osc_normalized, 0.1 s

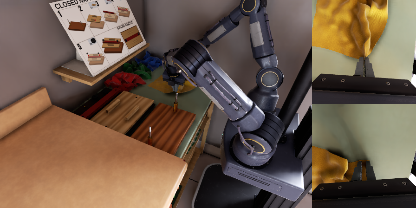R 428 -332 13, 0 0 -100, -100 0 0, 10. L 482 -95 59, 0 -34 -94, -100 0 0, 3. Base. Camera 161 797 680, 35 -71 -61, -89 -45 1

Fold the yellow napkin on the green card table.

[0.000, 0.000, 0.000, 0.000, 0.000, 0.000, 0.85, 0.000, 0.000, 0.000, 0.000, 0.000, 0.000, 0.91, 0.000, 0.000, 0.000]
